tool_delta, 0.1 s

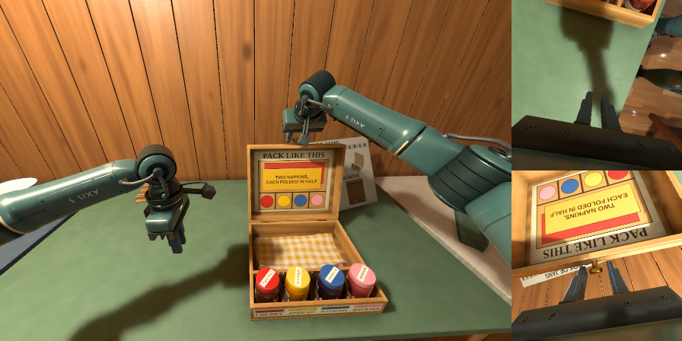R 129 190 581, -2 75 67, -100 1 -4, 36. L -181 357 308, 0 100 0, 4 0 -100, 15. Base. Camera 519, 0 46 89, 100 0 0

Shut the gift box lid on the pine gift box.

R499500499500500500497 B500500500
